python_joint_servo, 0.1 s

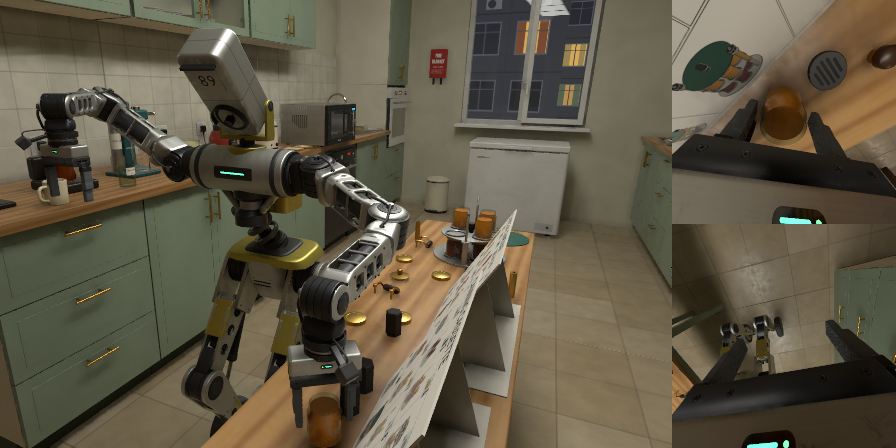R joints -7 122 23 116 125 -89 34, 335 -322 301, 0 0 -100, 0 -100 0, 110. L joints 71 56 -76 62 -99 84 40, 510 455 47, 0 0 -100, 57 -82 0, 71. Torso joints 330. Base. Camera 1072 721 557, -88 -39 -29, -41 91 1
right.servo_j([-0.115, 2.130, 0.409, 2.025, 2.183, -1.546, 0.596])
right.gripper.move(0.110)
left.servo_j([1.243, 0.978, -1.319, 1.074, -1.720, 1.467, 0.690])
left.gripper.move(0.071)
torso.move(0.330)
base.move(0.000, 0.000, 0.000)

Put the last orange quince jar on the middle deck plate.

left.servo_j([1.237, 0.976, -1.320, 1.072, -1.720, 1.459, 0.689])
